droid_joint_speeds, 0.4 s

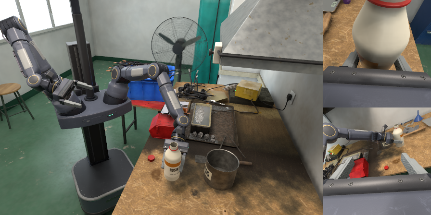R joints 6 -9 -3 140 86 47 64, 374 -103 1147, 60 77 -23, 70 -64 -31, 110. L joints 10 67 0 57 61 36 72, 759 142 905, 60 -62 -50, -72 -70 0, 70. Torso joints 538. Camera 1280 -247 1592, -73 46 -51, 52 85 2

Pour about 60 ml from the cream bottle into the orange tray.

[0.00, 0.00, 0.00, 0.00, 0.00, 0.00, 0.00, 0.00, 0.00, 0.00, 0.00, 0.00, 0.00, 0.00, 0.01, 0.45, 0.000]
